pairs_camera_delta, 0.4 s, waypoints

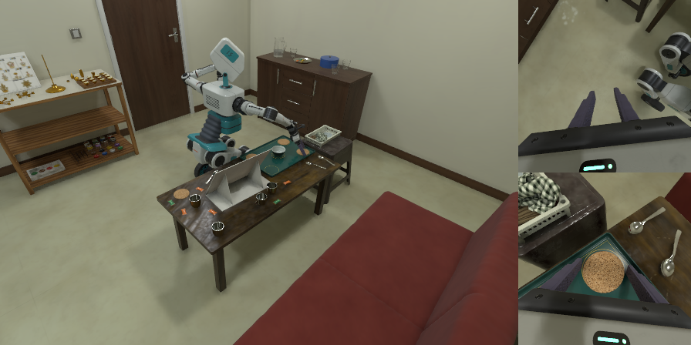R 353 -175 2318, 49 71 51, -2 59 -81, 108. L -299 -737 2730, 24 79 57, -2 59 -81, 45. Base. Camera 1245, 2 -81 -59

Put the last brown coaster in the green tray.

R: position x=-7 y=-19 z=-2 rotation rx=-0.1 ry=-1.1 rz=-0.1 | L: position x=+0 y=+0 z=+0 | base forward=+0 left=+0 turn_left=+0.0
